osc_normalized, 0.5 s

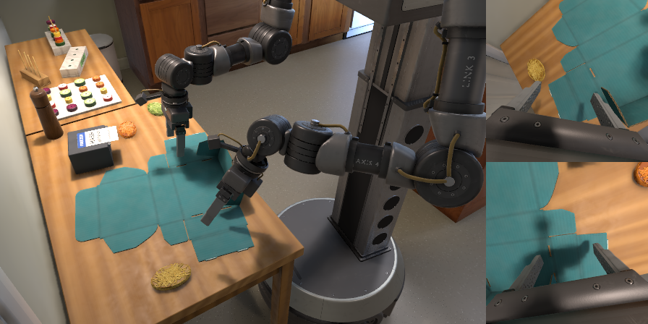R 494 -143 53, 13 4 -99, 2 -100 -4, 96. L 477 171 89, 56 -7 -83, -60 -72 -35, 96. Base. Camera 625 727 707, -27 -71 -65, -93 37 -2

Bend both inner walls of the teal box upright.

[-0.016, -0.272, -0.111, 0.029, 0.065, -0.084, -0.75, 0.119, 0.105, -0.133, -0.190, 0.238, 0.349, -0.74, 0.000, 0.000, 0.000]
